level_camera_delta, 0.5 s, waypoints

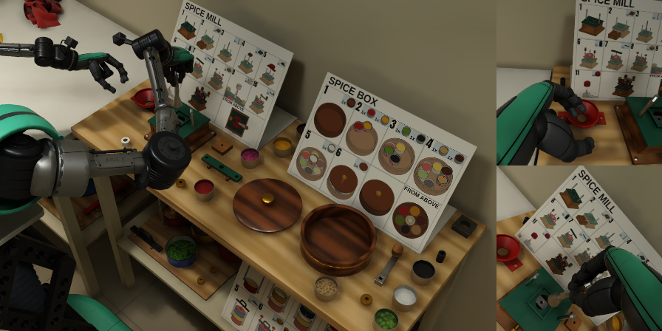R -198 1016 1283, 2 100 3, 42 -4 91, 0, tips 15 39 124, 23 50 125, 6 58 125, -10 43 56, -22 42 51. L -381 1109 1386, 61 74 -30, -46 1 -89, 39, tips 15 -20 125, 24 -73 126, 6 -73 125, -10 -40 66, -22 -39 59. Base. Camera 1231, 0 72 69, 100 0 0

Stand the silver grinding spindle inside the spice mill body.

R494536503500499500500t501514495i499496499m499489495r500500500l501499500 L500500500500500500501t500500500i500500500m500500500r500500500l500500500 B500500500
